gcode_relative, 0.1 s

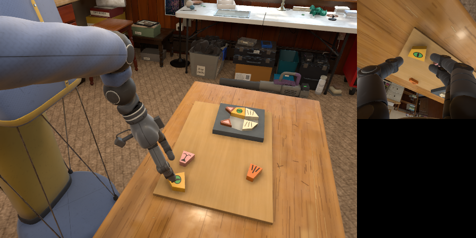R 655 -165 859, 42 5 -90, -47 87 -17, 65, tips 0 -44 176, 15 43 178, -15 43 178. Base. Camera 832 -646 1393, -24 78 -58, 96 29 0

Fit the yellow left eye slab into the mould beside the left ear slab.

G91 G1 X4.4 Y0.3 Z-3.9 A-0.5 B3.8 C0.0 S65.3
